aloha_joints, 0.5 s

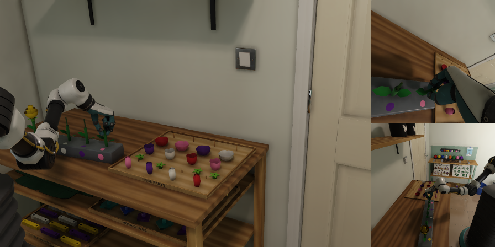R joints 44 -5 67 -32 -86 47, 630 -268 113, 0 0 -100, 65 -76 0, 3, tips 15 37 125, 23 55 126, 6 56 126, -10 41 61, -22 40 55. Torso joints 380. Base. Camera -790 -646 693, 93 4 -37, 2 -100 -5
[0.776, -0.083, 1.176, -0.559, -1.499, 0.823, 0.03, 0.015, 0.037, 0.125, 0.023, 0.055, 0.126, 0.006, 0.056, 0.126, -0.010, 0.041, 0.061, -0.022, 0.040, 0.055, 0.380, 0.000, 0.000, 0.000]

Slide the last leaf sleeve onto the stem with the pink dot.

[0.769, -0.082, 1.167, -0.559, -1.487, 0.830, 0.15, 0.015, 0.029, 0.125, 0.024, 0.063, 0.126, 0.006, 0.064, 0.125, -0.010, 0.041, 0.061, -0.021, 0.040, 0.055, 0.380, 0.000, 0.000, 0.000]
